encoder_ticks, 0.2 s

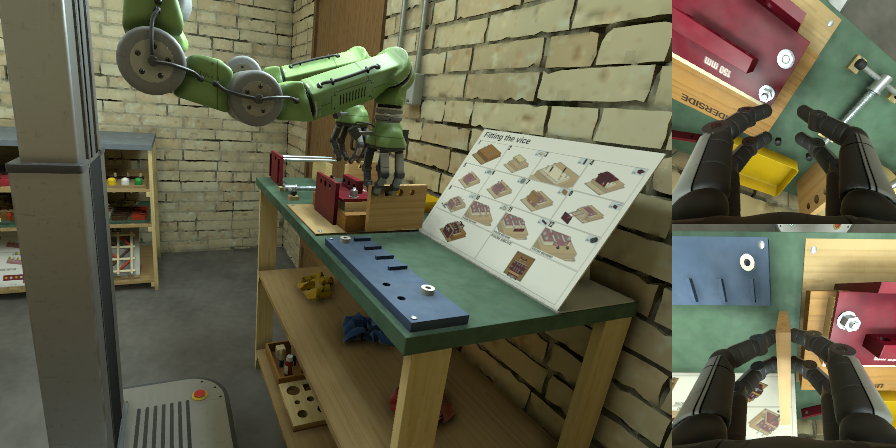R joints -4 -7 71 48 123 144 35, 528 -168 969, 1 0 -100, -3 100 0, 8, tips 18 -12 146, 18 12 146, -18 11 146, -18 -12 146. L joints -10 5 75 27 52 -137 2, 565 113 998, 0 0 -100, -50 86 0, 27, tips 18 22 146, 18 -21 147, -18 -22 147, -18 22 147. Torso joints 768. Base. Camera 92 -975 1153, 37 88 -29, 93 -36 8
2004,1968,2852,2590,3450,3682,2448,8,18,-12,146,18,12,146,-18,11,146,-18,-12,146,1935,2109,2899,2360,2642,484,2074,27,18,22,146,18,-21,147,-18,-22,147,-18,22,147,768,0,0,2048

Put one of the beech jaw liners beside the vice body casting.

1993,1862,2992,2610,3415,3722,2296,0,18,12,133,18,-22,124,-18,-23,124,-18,21,125,1935,2106,2902,2361,2643,483,2074,28,18,22,147,18,-22,147,-18,-22,147,-18,22,147,768,0,0,2048
